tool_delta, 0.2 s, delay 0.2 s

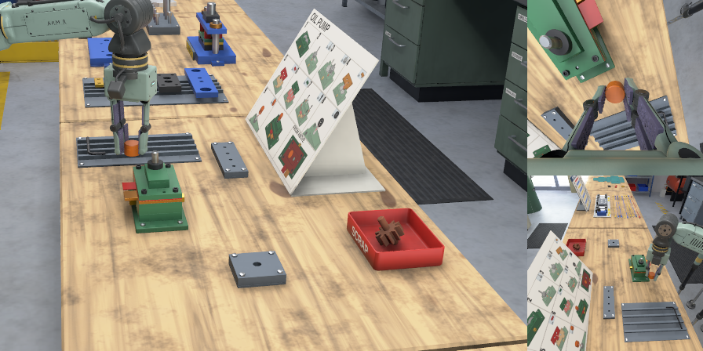R -223 580 1455, 0 100 0, -98 0 21, 28. Base. Camera 668, 2 40 92, 100 -4 0

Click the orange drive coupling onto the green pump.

R558442448500500500473
